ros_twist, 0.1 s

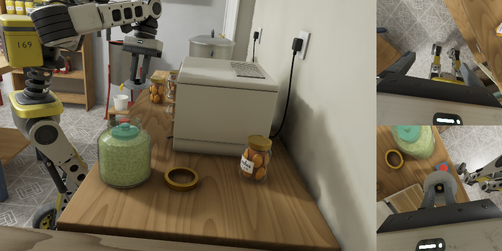R 176 -465 224, -24 -13 -96, -57 82 3, 23. L 306 151 262, 0 0 -100, 0 -100 0, 110. Base. Camera -222 -1238 459, 57 72 -41, 80 -59 8

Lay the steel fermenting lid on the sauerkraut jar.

right_twist: {linear: {x: -0.115, y: -0.150, z: 0.011}, angular: {x: -0.05, y: 0.07, z: -0.71}}
right_gripper: {position: 0.000}
left_twist: {linear: {x: 0.000, y: 0.000, z: 0.000}, angular: {x: 0.00, y: 0.00, z: 0.00}}
left_gripper: {position: 0.110}
cmd_vel: {linear: {x: 0.000, y: 0.000}, angular: {z: 0.00}}
